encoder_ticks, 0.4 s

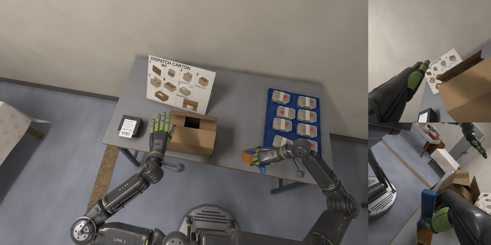R joints 61 48 -49 106 102 -86 -44, 415 -154 993, 1 -1 -100, -11 99 -1, 15, tips 18 33 124, 21 63 126, 5 62 123, -12 54 120, -28 59 109. L joints 82 87 -67 136 46 -59 61, 464 317 1122, 49 0 -87, -87 -1 -49, 29, tips 55 -104 74, 27 -143 97, 4 -153 102, -18 -145 98, -40 -123 85. Torso joints 422. Base. Camera 137 199 1977, 43 4 -90, 9 -100 0
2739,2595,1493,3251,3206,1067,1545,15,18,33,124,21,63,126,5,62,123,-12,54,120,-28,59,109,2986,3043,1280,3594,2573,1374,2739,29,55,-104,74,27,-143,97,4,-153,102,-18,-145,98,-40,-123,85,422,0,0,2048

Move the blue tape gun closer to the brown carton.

2620,2658,1476,3334,3163,1161,1516,2,21,69,106,20,36,114,5,53,119,-12,54,120,-28,59,109,2985,3040,1280,3592,2572,1373,2739,29,55,-104,74,27,-143,97,5,-154,102,-18,-145,97,-40,-122,85,422,0,0,2048
